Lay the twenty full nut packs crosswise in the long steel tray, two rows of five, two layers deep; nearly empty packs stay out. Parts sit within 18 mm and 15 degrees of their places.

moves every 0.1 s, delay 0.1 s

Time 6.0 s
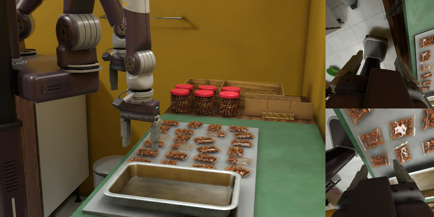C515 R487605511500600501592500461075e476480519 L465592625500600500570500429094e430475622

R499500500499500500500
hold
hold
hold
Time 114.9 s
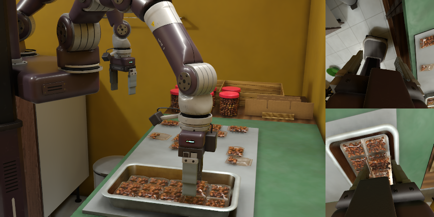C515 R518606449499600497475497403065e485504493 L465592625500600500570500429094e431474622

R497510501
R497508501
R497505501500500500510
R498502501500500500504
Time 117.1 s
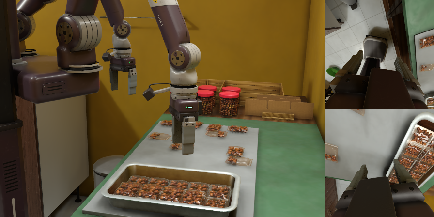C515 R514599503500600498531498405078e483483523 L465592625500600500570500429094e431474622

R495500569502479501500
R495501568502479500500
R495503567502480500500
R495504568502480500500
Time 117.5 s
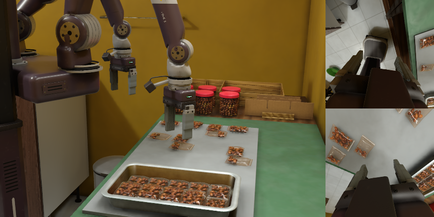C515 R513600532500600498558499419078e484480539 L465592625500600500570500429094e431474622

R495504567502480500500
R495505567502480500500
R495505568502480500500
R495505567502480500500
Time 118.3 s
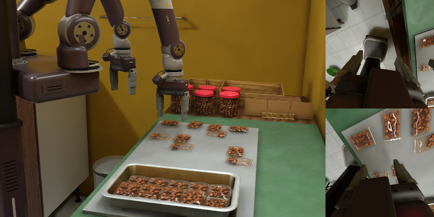C515 R510605584500600498592499461078e484484569 L465592625500600500570500429094e431474621

R497503538501489501500
R498502524501493500500
R498501512502496500500
hold
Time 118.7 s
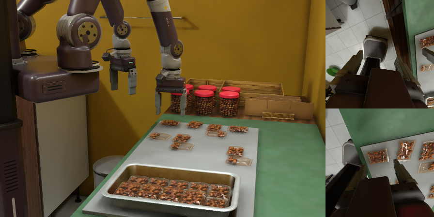C515 R509606598500600499597500475078e483488579 L465592625500600500570500429094e431474621

R499499501
hold
hold
hold
R498510500500501500500
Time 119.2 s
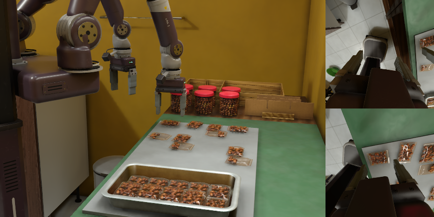C515 R509606599500600500597500476078e483488579 L465592625500600500570500429094e431474621

R498521501
R498522501
R499515500500501499500
R498507499
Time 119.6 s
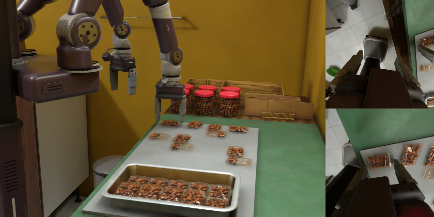C515 R509614599499600500597501475078e486494582 L465592625500600500570500429094e431474621

hold
hold
R499499500500500500479
hold
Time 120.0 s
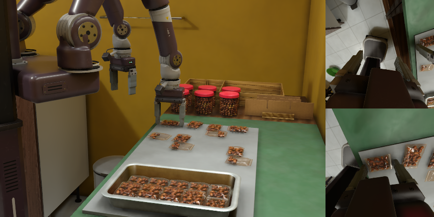C515 R509615599500600500597500474078e486495582 L465592625500600500570500429094e431474621

hold
hold
R499499500500500500491
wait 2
R499490500
R499479499
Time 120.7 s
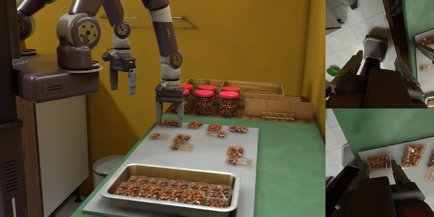C515 R509615599500600500597500474065e485494582 L465592625500600500570500429094e431474621

R500471495500501500500
R501469488500503500500
R503469470500509500500
R505474452499514500500
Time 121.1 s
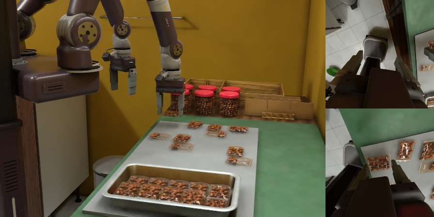C515 R509604597500600501596500472065e482486577 L465592625500600500570500429094e431474621

R507483439499518500500
R508492434499520501500
R508497432499520500500e503497462
R508499431498520500500e503499463
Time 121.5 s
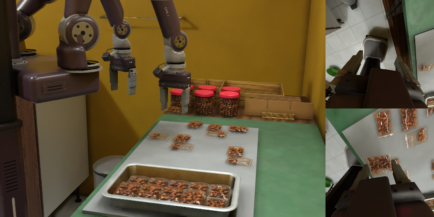C515 R513597570500600502585501447065e482478557 L465592625500600500570500429094e431474621

R507499431498520500500e504501463
R508499431498521500500e504502463 Le501500500
R508500430498521500500
R508500431498520500500
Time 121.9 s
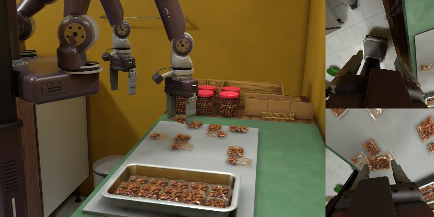C515 R516597545500600502568501427065e483479545 L465592625500600500570500429094e431474621

R508501431498520500500
R508502430497520500500
R507504431497520500500
R508505430498521500500
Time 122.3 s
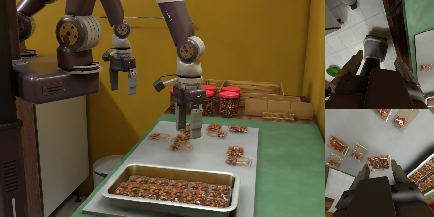C515 R521598512500600501541501409065e486484525 L465592625500600500570500429094e431474622

R508505430498520500500
R508505430497520500500
R508505430497521500500
R508506431498521499500
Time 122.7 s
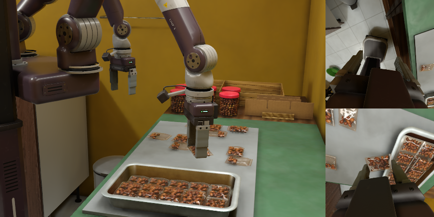C515 R524600486499600500516500401065e488490513 L465592625500600500570500429094e431474622

R508506433498519499500
R507505438497518500500
R505504448497515500500
R504504461498512499500
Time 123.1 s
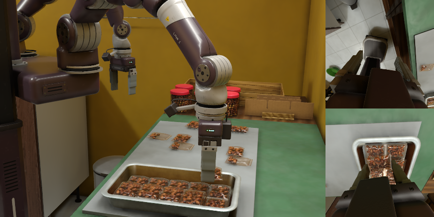C515 R528602458499600499487498401065e489503498 L465592625500600500570500429094e431474622

R502502477499507499500
R501501489499503499500
R500499496
R499499499499501500500
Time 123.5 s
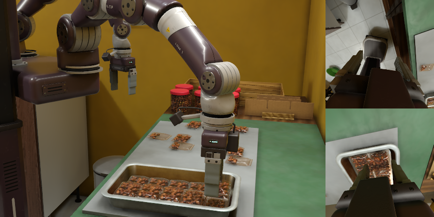C515 R529603447499600497476497403065e490510493 L465592625500600500570500429094e431474622

R499499500
hold
hold
hold
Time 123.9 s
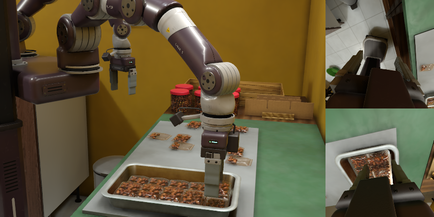C515 R529603446499600497475496403065e490511493 L465592625500600500570500429094e431474622

R499504501
R499509501
R498511501
R497510501
R496508501
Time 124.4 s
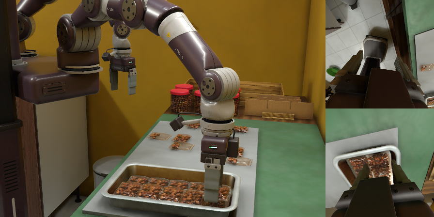C515 R529607446499600497475497403065e490513492 L465592625500600500570500429094e431474622

R497505501500500500510
R498502501500500500504
hold
hold
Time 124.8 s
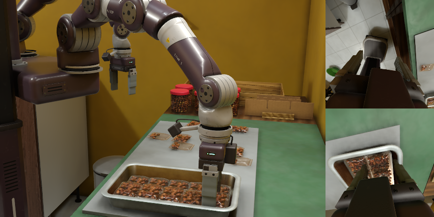C515 R528610447499600497475497403070e490514492 L465592625500600500570500429094e431474622

R499499500
hold
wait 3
R499489500
R499480501500500500509
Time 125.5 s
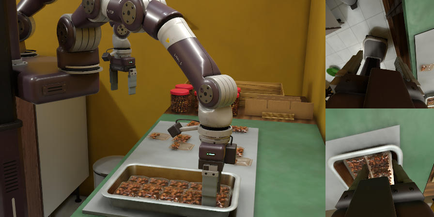C515 R528610447499600497475497403069e490514492 L465592625500600500570500429094e431474622

R499476505
R499479513
R500485530501501500500e502473514 Le501500499
R501491547
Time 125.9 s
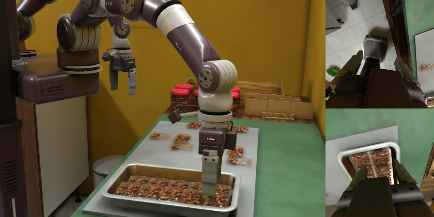C515 R528601449499600496475496403078e489507494 L465592625500600500570500429094e431474622

R501495559501502500500
R501498565501503500500
R501499568
R501499567502502500500
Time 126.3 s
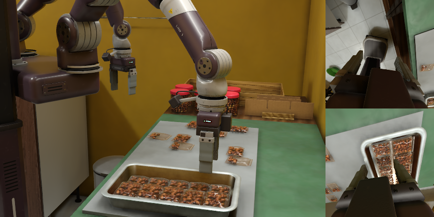C515 R529599472500600497472497404078e490494506 L465592625500600500570500429094e431474622

R501499567502503500500
R501499567
R500499568502502500500
R500500567502502500500
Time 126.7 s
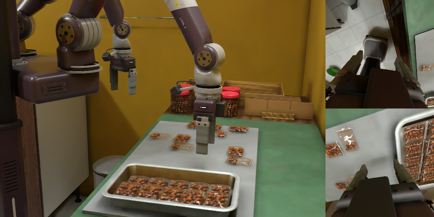C515 R530599500500600498469498405078e492487521 L465592625500600500570500429094e431474622

R501501567502503500500
R501502567
R501504567501502500500
R501504567501502500500
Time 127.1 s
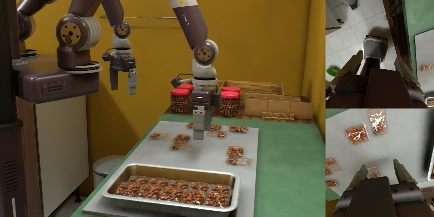C515 R531600528500600499466499406078e494485537 L465592625500600500570500429094e431474622

R501505567501503499500
R500505568
R500505567502502500500
R501505567502502500500
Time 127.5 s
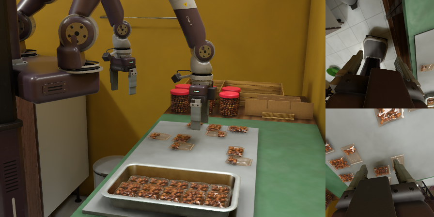C515 R531602557500600498462499407078e495486554 L465592625500600500570500429094e431474621

R502505565501503500500
R501505561
R500504551501502500500
R499503538
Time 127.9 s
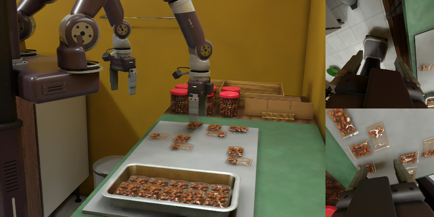C515 R532605584500600498459498409078e496491570 L465592625500600500570500429094e431474621

R500502523502501499500
R500501511
R499499504
hold
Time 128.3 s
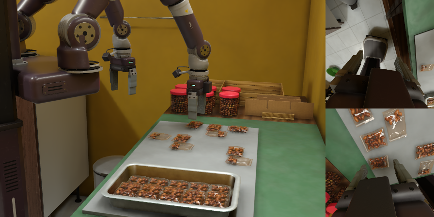C515 R533606595500600500458500409078e495493576 L465592625500600500570500429094e431474621

R499499501
hold
hold
hold
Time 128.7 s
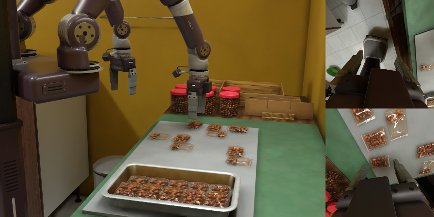C515 R533606595500600500458500409078e495493576 L465592625500600500570500429094e431474621

R497510501
R496521502500501500500
R497522502
R498516501
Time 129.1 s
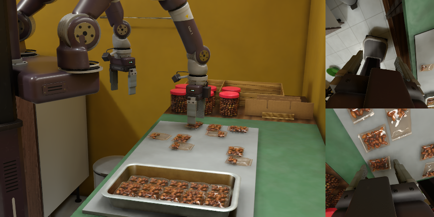C515 R532612596500600500457500410078e497497577 L465592625500600500570500429094e431474621

R499507500
R499501500
hold
R499499500500500500479
R499499500
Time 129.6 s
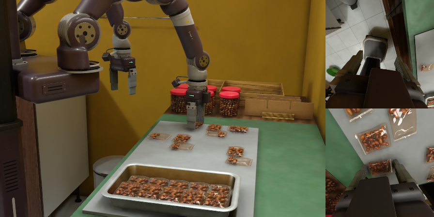C515 R532615596500600500457500410078e498500578 L465592625500600500570500429094e431474621

hold
hold
hold
hold
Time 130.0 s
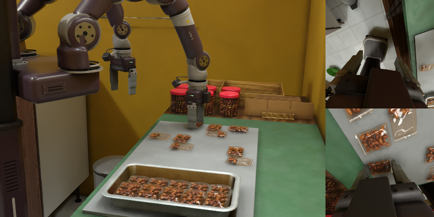C515 R532615596500600500457500410065e498500578 L465592625500600500570500429094e431474621

hold
R499499500500500500491
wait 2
R499489500
R498479500
R497471496
R494468488500499500500
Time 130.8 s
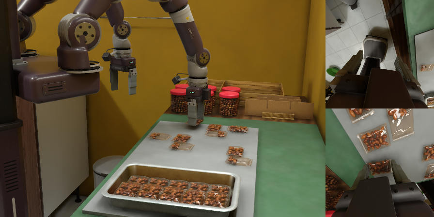C515 R532611596500600500457500410065e497497577 L465592625500600500570500429094e431474621

R489468470500498500500
R483473453499498500500
R478483441499498501500
R476492435499497501500
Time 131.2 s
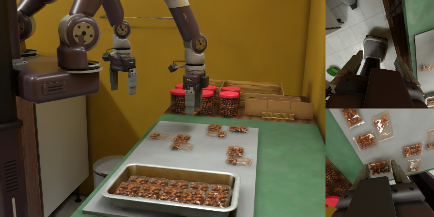C515 R528599584501600501459501409065e491485568 L465592625500600500570500429094e431474621

R475497433499497501500
R475499433499497500500
R474500433499497500500
R474500433498497501500
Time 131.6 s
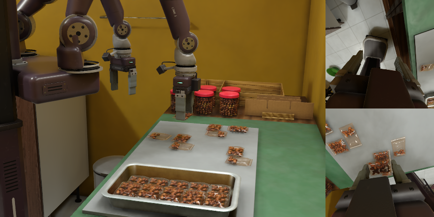C515 R518597556501600501463502407065e486478552 L465592625500600500570500429094e431474621

R474501432497497501500
R474503432497497501500
R474504432496497501500
R474505432495497501500
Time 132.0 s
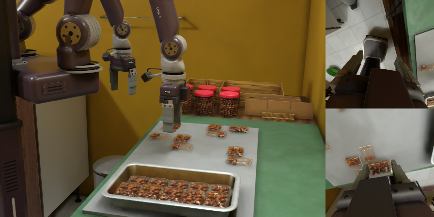C515 R508598528500600500467501406065e482476535 L465592625500600500570500429094e431474622

R475505432495497501500e486508464 Le501500500
R475505431495497502500
R475505433495497502500
R477505438495497501500
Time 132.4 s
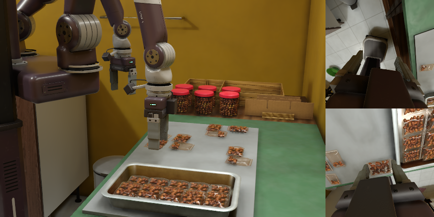C515 R497600496499600495472495404065e475480515 L465592625500600500570500429094e431474622

R480505448496498501500
R485503461496498501500
R490501476
R495500488
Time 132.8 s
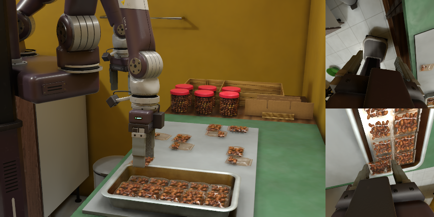C515 R490603478498600491475491404065e472483507 L465592625500600500570500429094e431474622

R498500496
hold
hold
R499499500
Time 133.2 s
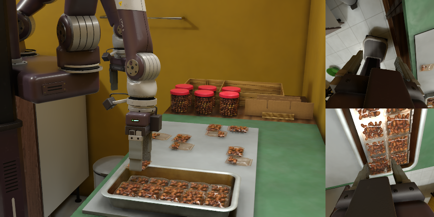C515 R489603475498599490476490404065e471484506 L465592625500600500570500429094e431474622

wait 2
R499504500
R498508500500500501500
R497511501
R497511501
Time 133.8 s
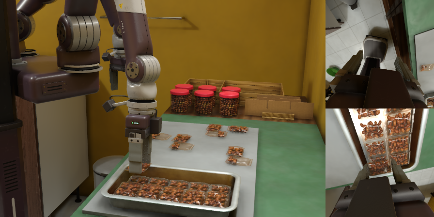C515 R489605474497599490476490404065e472485505 L465592625500600500570500429094e431474622

R497508501
R497504501500500499510
R498502501500500499504
hold
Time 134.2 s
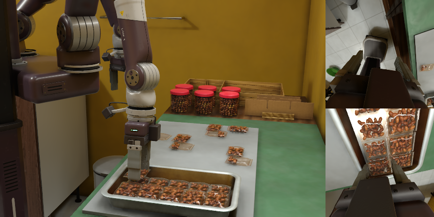C515 R488609475498599490476490404075e473488503 L465592625500600500570500429094e431474622

hold
hold
hold
hold
R499489501
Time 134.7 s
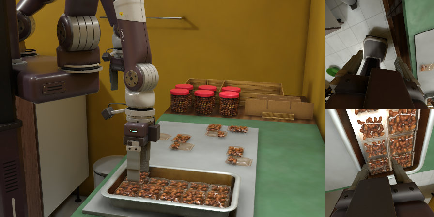C515 R488609475498599490476490404069e473488503 L465592625500600500570500429094e431474622

R500481501500500500490
R503482503500498500500
R508488508501494501500
R521492518502486501500
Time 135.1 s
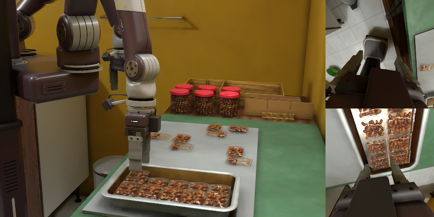C515 R489602476497599490480490403059e472483506 L465592625500600500570500429094e431474622

R534495528504478501500
R543498536505471501500
R548499540505468500500
R550500541505467499500
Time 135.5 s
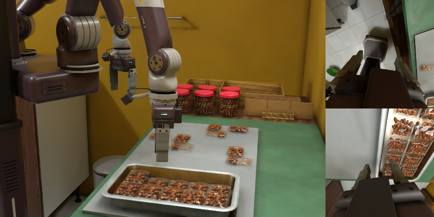C515 R506601490498600495518495402059e482483514 L465592625500600500570500429094e431474622

R549500541505467499500
R548501540504468499500
R549502541503467499500
R549504540502467499500
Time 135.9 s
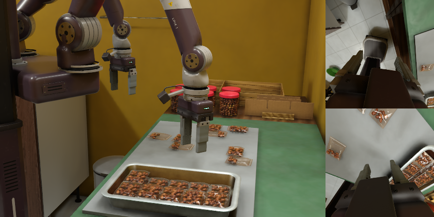C515 R525602505499600499556500417059e491485521 L465592625500600500570500429094e431474622

R549506539501468499500
R547506538501469499500
R543506536501471499500
R536505530501475499500
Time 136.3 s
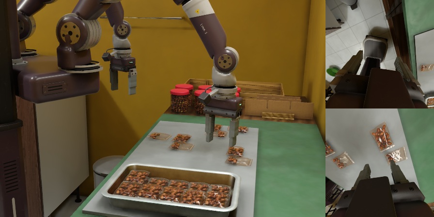C515 R545604521499600499587501452059e502492531 L465592625500600500570500429094e431474622

R527504522501481499500
R516502513501489499500
R507500506501495498500
R502499502
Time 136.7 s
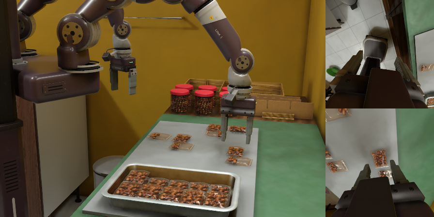C515 R556606529499600500596501473059e508499537 L465592625500600500570500429094e431474622

hold
R499499500500500500500
hold
hold
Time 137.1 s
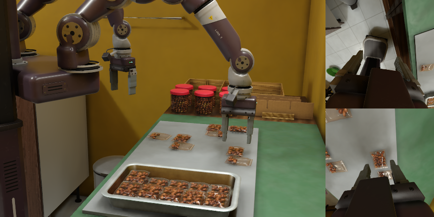C515 R556606530500600500597500474059e508499537 L465592625500600500570500429094e431474622

hold
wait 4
R498510500
R497520500
R498521500
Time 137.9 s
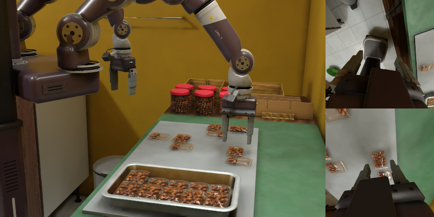C515 R556609530499600500597501474059e510502537 L465592625500600500570500429094e431474622

R499515500
R498507500
hold
hold
